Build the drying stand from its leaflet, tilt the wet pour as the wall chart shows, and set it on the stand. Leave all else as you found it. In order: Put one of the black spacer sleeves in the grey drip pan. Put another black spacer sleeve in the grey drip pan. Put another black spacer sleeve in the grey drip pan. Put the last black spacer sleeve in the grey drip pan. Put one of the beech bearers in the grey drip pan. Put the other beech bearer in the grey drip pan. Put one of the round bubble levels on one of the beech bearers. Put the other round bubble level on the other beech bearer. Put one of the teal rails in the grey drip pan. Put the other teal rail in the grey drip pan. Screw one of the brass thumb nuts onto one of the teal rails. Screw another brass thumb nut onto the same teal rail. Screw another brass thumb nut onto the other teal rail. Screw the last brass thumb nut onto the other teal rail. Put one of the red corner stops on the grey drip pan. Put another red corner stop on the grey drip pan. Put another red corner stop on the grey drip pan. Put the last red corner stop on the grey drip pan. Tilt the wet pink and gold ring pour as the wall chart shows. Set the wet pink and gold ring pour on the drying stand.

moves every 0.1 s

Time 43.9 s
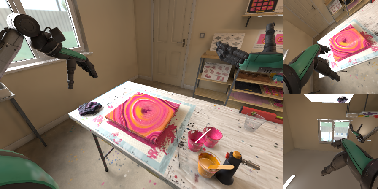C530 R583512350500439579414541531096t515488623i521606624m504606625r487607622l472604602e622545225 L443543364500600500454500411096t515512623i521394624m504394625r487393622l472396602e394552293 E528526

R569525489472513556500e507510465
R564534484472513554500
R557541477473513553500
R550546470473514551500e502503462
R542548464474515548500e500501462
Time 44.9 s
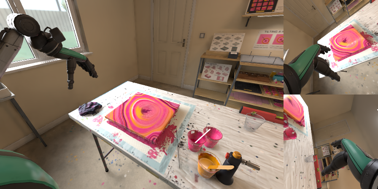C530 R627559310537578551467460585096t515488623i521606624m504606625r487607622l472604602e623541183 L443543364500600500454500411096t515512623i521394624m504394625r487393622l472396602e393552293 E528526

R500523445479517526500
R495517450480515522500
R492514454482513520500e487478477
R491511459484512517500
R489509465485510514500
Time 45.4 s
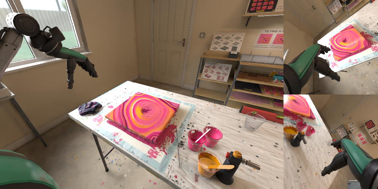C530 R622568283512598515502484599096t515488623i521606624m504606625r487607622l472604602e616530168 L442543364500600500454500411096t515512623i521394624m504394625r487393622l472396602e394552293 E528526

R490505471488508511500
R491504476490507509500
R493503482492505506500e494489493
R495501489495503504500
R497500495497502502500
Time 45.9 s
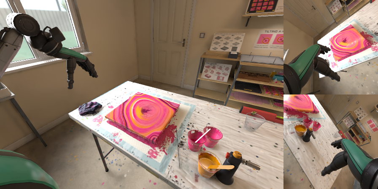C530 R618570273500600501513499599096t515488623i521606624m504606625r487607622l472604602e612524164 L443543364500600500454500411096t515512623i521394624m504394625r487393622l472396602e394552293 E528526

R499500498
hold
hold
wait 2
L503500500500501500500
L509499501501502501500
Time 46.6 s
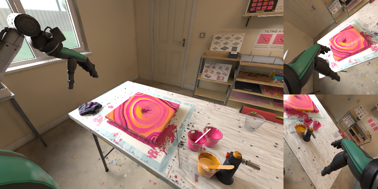C530 R618570272500600500513500599096t515488623i521606624m504606625r487607622l472604602e612524164 L443543364500600500454500411096t515512623i521394624m504394625r487393622l472396602e394552293 E528526

L516499501502504502500e502494505
L522500500503507502500
L527501499503509502500
L531502498503509503500e500486504
L533504496504510503500e501486504
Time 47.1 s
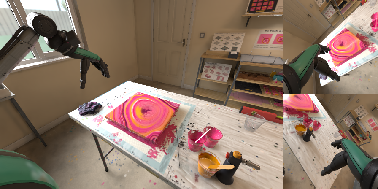C530 R618570272500600500513500599096t515488623i521606624m504606625r487607622l472604602e612524164 L456543364494600506442501418096t515512623i521394624m504394625r487393622l472396602e394546295 E528526

L533507494504511503500e500484502
L532511492502511503500e499484501
L529514490501510502500e499484500
L525516490501509501500e497483496
L520519489500508501500e496481494
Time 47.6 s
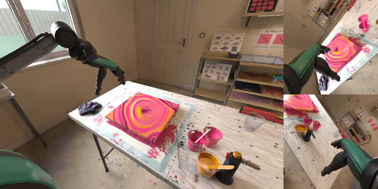C530 R618570272500600500513500599096t515488623i521606624m504606625r487607622l472604602e612524164 L470551360491599510429500430096t515512623i521394624m504394625r487393622l472396602e393536295 E528526

L515522488499506500500e495482491
L509523488498504499500e495485489
L505522488497503498500e493486486
L501523488496502498500e493487485
L498520488496500497500e493489484
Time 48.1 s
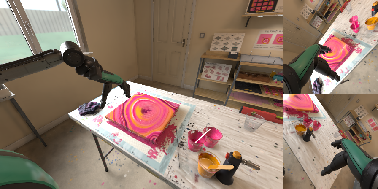C530 R618571272500600500513500599096t515488623i521606624m504606625r487607622l472604602e612524164 L473563353493600506425498434096t515512623i521394624m504394625r487393622l472396602e390528289 E528526

L497518489496499496500e494492485
L496515491496499496500e494494486
L496513492497499496500e495495487
L497510494498499497500e496497490
L498506495498499498500e498499494
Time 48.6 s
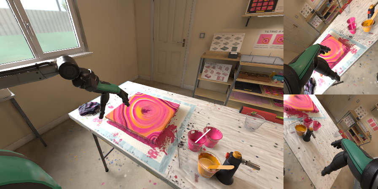C530 R618570272500600500513500599096t515488623i521606624m504606625r487607622l472604602e612524164 L472570349499600501426500433096t515512623i521394624m504394625r487393622l472396602e388525282 E528526

L498503497e499500497
hold
L500500500
R500500500
hold
E497500
E482500
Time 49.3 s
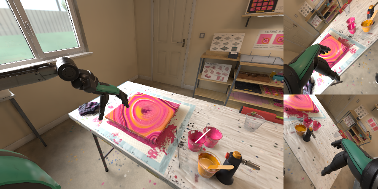C530 R618571273500600500513500599096t515488623i521606624m504606625r487607622l472604602e613524164 L471571349500600500426500432096t515512623i521394624m504394625r487393622l472396602e387525281 E527526

E454499
E419499
E388498
E365498
E355497
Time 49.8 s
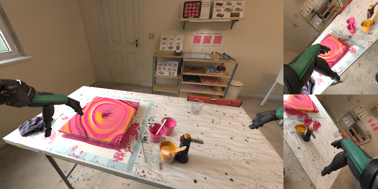C531 R591570315500600500472500596096t515488623i521606624m504606625r487607622l472604602e630524214 L426570325500600500460500408096t515512623i521394624m504394625r487393622l472396602e376525230 E504526

E357498
E373498
E400499
E437499
hold
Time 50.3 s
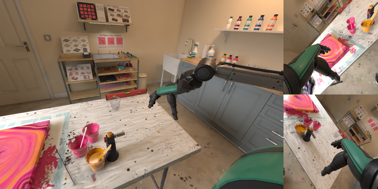C529 R528571349500600500423500563096t515488623i521606624m504606625r487607622l472604602e617524287 L386571265500600500518500402096t515512623i521394624m504394625r487393622l472396602e399525158 E469525

hold
hold
hold
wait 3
B499497499
B497491497
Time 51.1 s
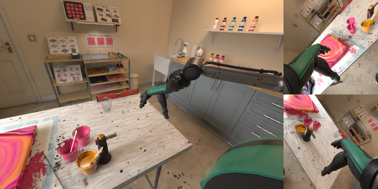C529 R519571351500600500418500558096t515488623i521606624m504606625r487607622l472604602e613524295 L384571257500600500525500403096t515512623i521394624m504394625r487393622l472396602e404526151 E465525

B495483495
B493476494
B490469492
B488463490
B487458488
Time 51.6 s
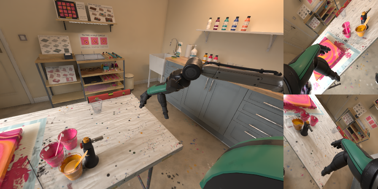C529 R519571351500600500418500558096t515488623i521606624m504606625r487607622l472604602e613524295 L384571256500600500525500403096t515512623i521394624m504394625r487393622l472396602e404526151 E465525

B486455487
B484453486
B484452486
B485452486
B485453487
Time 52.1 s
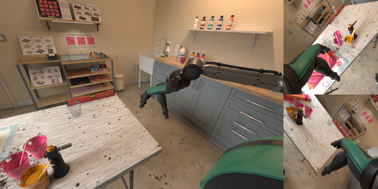C529 R519571351500600500418500558096t515488623i521606624m504606625r487607622l472604602e612524295 L384571257500600500525500403096t515512623i521394624m504394625r487393622l472396602e404526151 E465525

B486456488
B488460489
B489466490
B491472492
B493479494
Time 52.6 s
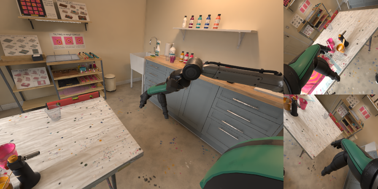C529 R519571351500600500418500558096t515488623i521606624m504606625r487607622l472604602e612524295 L384570256500600500525500403096t515512623i521394624m504394625r487393622l472396602e403526150 E465525

B496486496
hold
B500495500
B501491500
B501484500
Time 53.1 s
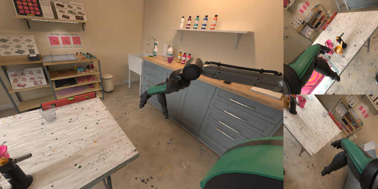C529 R519570351501600500418500558096t515488623i521606624m504606625r487607622l472604602e614524296 L384571257500600500525500403096t515512623i521394624m504394625r487393622l472396602e405526151 E465525

B502478500
B502472500
B503466500
B503460500
B504455500
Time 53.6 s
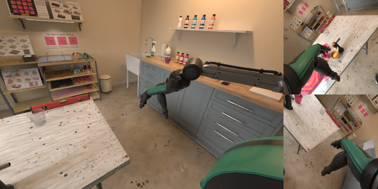C529 R519570351500600500418500558096t515488623i521606624m504606625r487607622l472604602e613524296 L384571257500600500525500403096t515512623i521394624m504394625r487393622l472396602e404526151 E465525

B504451500
B505447500
B505443500
B505440500
B505438500
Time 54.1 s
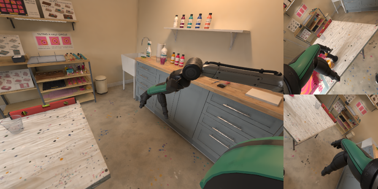C529 R519571351500600500418500558096t515488623i521606624m504606625r487607622l472604602e613524295 L384571256500600500525500403096t515512623i521394624m504394625r487393622l472396602e404525151 E465525

B505437500
B505436500
B505436500
B505437500
B505439500
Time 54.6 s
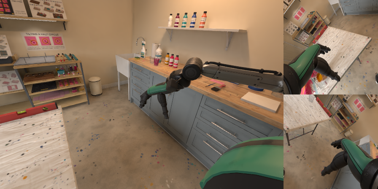C529 R519571351500600500418500558096t515488623i521606624m504606625r487607622l472604602e613524295 L384571256500600500525500403096t515512623i521394624m504394625r487393622l472396602e404526150 E465525

B505442500
B504445500
B504448500
B504452500
B504457500
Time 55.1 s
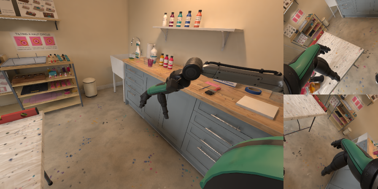C529 R519571351500600500418500558096t515488623i521606624m504606625r487607622l472604602e614524297 L384571256500600500525500403096t515512623i521394624m504394625r487393622l472396602e405526152 E465525

B503463500
B502468500
R498499498500500500500 B502474500
B502481500
R499499499 B501488500
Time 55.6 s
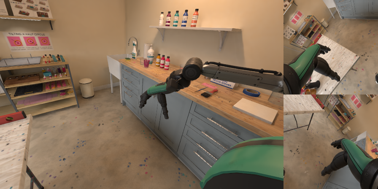C529 R519571351500600500418500558096t515488623i521606624m504606625r487607622l472604602e613524296 L384570256500600500525500403096t515512623i521394624m504394625r487393622l472396602e404526151 E465525

B500494500
B503496500
B508493500
B514487500
B520482500
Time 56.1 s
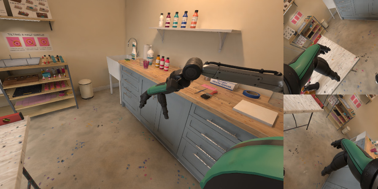C529 R519570351500600501418500558096t515488623i521606624m504606625r487607622l472604602e613524297 L384571257500600500525500403096t515512623i521394624m504394625r487393622l472396602e405526152 E465525

B526476500
B532471500
B536467500
B540463500
B542460500
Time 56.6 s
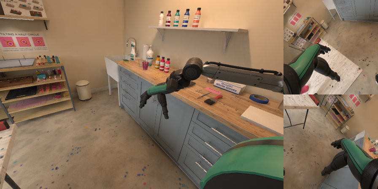C529 R519570351500600500418500558096t515488623i521606624m504606625r487607622l472604602e613524296 L384571257500600500525500403096t515512623i521394624m504394625r487393622l472396602e404526151 E465525

B545459500
B546458500
B546458501
B544459501
B542461500
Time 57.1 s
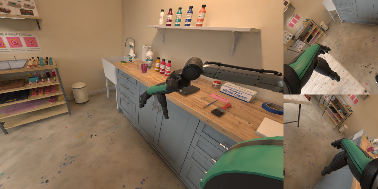C529 R519571351500600500418500558096t515488623i521606624m504606625r487607622l472604602e613524298 L384571256500600500525500403096t515512623i521394624m504394625r487393622l472396602e404525153 E465525

B539463499
B535467500
B531471500
B526476500
B520482500
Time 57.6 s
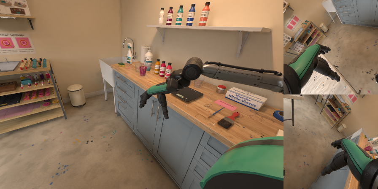C529 R519571351500600500418500558096t515488623i521606624m504606625r487607622l472604602e613524295 L384571256500600499525500403096t515512623i521394624m504394625r487393622l472396602e404525150 E465525

B513488500
B506494500
B502498500
B502500500
R500499499 B504500500
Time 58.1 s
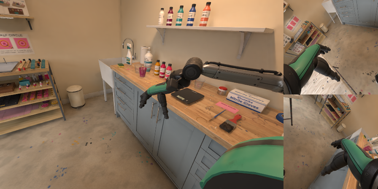C529 R519570351500600500418500558096t515488623i521606624m504606625r487607622l472604602e613524296 L384571257500600500525500403096t515512623i521394624m504394625r487393622l472396602e404526151 E465525

B506501500
B508500500
B510500500
B511500500
B513501500
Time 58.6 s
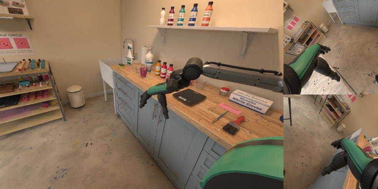C529 R519571351500600500418500558096t515488623i521606624m504606625r487607622l472604602e613524295 L384571256500600500525500403096t515512623i521394624m504394625r487393622l472396602e404525150 E465525

B515500500
B518500500
B519500500
B521500500
B523500500
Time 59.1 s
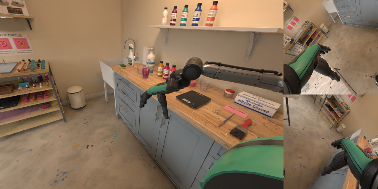C529 R519571351500600500418500558096t515488623i521606624m504606625r487607622l472604602e613524295 L384571256500600500525500403096t515512623i521394624m504394625r487393622l472396602e404525150 E465525

B525500500
B526500500
B528500500
B529500500
B531500500
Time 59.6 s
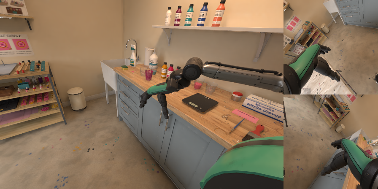C529 R519571351500600500418500558096t515488623i521606624m504606625r487607622l472604602e613524295 L384571256500600500525500403096t515512623i521394624m504394625r487393622l472396602e404526151 E465525

B533500500
B534500500
B535500501
B537500501
B538500500
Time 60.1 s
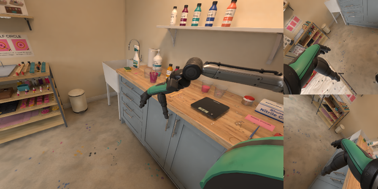C529 R519571351500600500418500558096t515488623i521606624m504606625r487607622l472604602e613524295 L384571257500600500525500403096t515512623i521394624m504394625r487393622l472396602e404526151 E465525

B539500500
B541500500
B542500500
B543500500
B544500500
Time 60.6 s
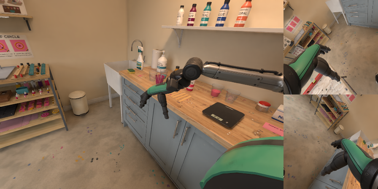C529 R519571351500600500418500558096t515488623i521606624m504606625r487607622l472604602e613524295 L384571256500600500525500403096t515512623i521394624m504394625r487393622l472396602e404526151 E465525

B545500500
B546500500
B547500500
B547500500
B548500500
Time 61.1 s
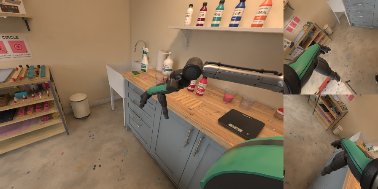C529 R519571351500600500418500558096t515488623i521606624m504606625r487607622l472604602e613524295 L384571256500600500525500403096t515512623i521394624m504394625r487393622l472396602e404526150 E465525

B549500500
B549500500
B549500500
B550500500
B551500501
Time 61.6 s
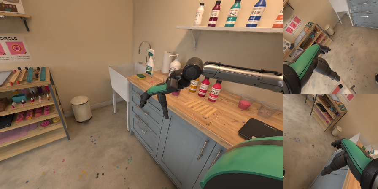C529 R519571351500600500418500558096t515488623i521606624m504606625r487607622l472604602e613524295 L384571256500600500525500403096t515512623i521394624m504394625r487393622l472396602e404526151 E465525

B551500501
B551500500
B551500500
B551500500
B550500500
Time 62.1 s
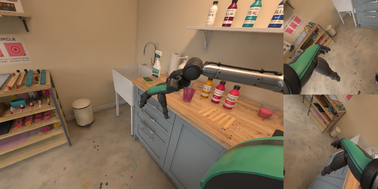C529 R519571351500600500418500558096t515488623i521606624m504606625r487607622l472604602e613524295 L384571256500600500525500403096t515512623i521394624m504394625r487393622l472396602e404526151 E465525

B550500500
B551500500
B551500500
B550500500
B549500500
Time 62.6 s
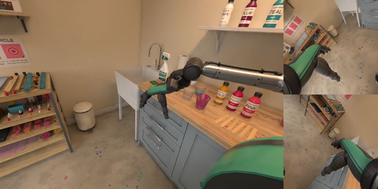C529 R519571351500600500418500558096t515488623i521606624m504606625r487607622l472604602e613524295 L384571256500600500525500403096t515512623i521394624m504394625r487393622l472396602e404525150 E465525

B549500500
B548500500
B548500500
B547500500
B546500501
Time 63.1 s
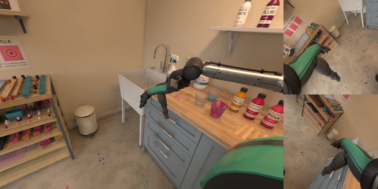C529 R519571351500600500418500558096t515488623i521606624m504606625r487607622l472604602e613524295 L384571256500600500525500403096t515512623i521394624m504394625r487393622l472396602e404526151 E465525

B545500501
B545500500
B544500500
B543500500
B541500500
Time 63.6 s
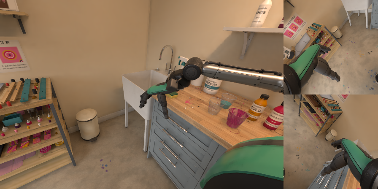C529 R519571351500600500418500558096t515488623i521606624m504606625r487607622l472604602e613524295 L384571256500600500525500403096t515512623i521394624m504394625r487393622l472396602e404526150 E465525

B540500500
B539500500
B538500500
B536500500
B535500500
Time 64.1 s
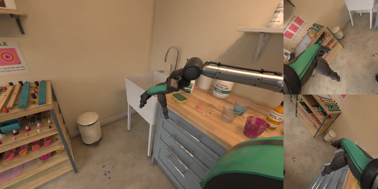C529 R519571351500600500418500558096t515488623i521606624m504606625r487607622l472604602e613524295 L384571256500600500525500403096t515512623i521394624m504394625r487393622l472396602e404526150 E465525

B533500500
B532500500
B530500500
B529500500
B527500500
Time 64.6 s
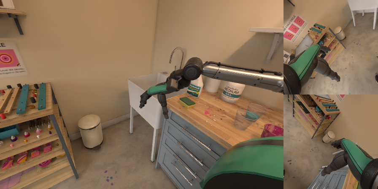C529 R519571351500600500418500558096t515488623i521606624m504606625r487607622l472604602e613524295 L384571256500600500525500403096t515512623i521394624m504394625r487393622l472396602e404526150 E465525

B526500500
B524500500
B522500500
B520500500
B519500500
